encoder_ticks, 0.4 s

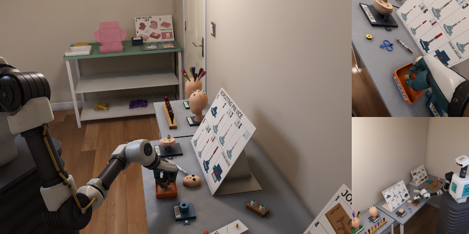R joints -13 20 110 -1 -65 35, 378 -359 25, 0 0 -100, 91 -42 0, 3, tips 15 35 124, 16 61 125, 7 45 63, -10 43 56, -22 41 51. Torso joints 414. Base. Camera -492 -878 778, 80 42 -42, 45 -89 -4
1899,2280,3304,2042,1313,2448,3,15,35,124,16,61,125,7,45,63,-10,43,56,-22,41,51,414,0,0,2048

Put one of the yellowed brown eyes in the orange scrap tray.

1899,2297,3341,2055,1277,2455,10,15,30,124,15,64,125,7,45,63,-10,43,56,-21,41,51,414,0,0,2048
